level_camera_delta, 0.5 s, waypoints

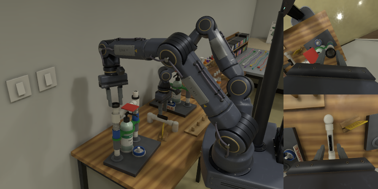R 129 691 1254, 0 100 0, -57 0 -82, 41. L -103 478 932, 9 98 -18, -91 1 -41, 34. Base. Camera 791, 1 43 90, 100 -1 0

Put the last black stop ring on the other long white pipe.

R500503500500501500500 L500509500500500500489 B500500500
